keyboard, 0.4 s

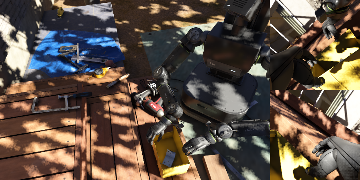R 51 993 533, -22 91 -35, -82 -37 -43, 38, tips 12 14 105, 18 65 105, 3 65 106, -11 65 102, -24 67 92. L 219 981 476, -42 90 -13, 86 44 27, 39, tips 13 -14 104, 17 -65 105, 3 -66 105, -10 -66 102, -23 -67 92. Camera 1135, -4 73 68, 100 6 0

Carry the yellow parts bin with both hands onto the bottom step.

R> d4 r52 w31 q12 z22 thumb 0 -5 0 index 0 5 0 middle 0 5 0 ring 0 5 0 little 0 5 -1 L> d53 r51 w3 z21 thumb 0 4 0 index 0 -5 0 middle 0 -3 0 ring 0 -5 0 little 0 -6 -1
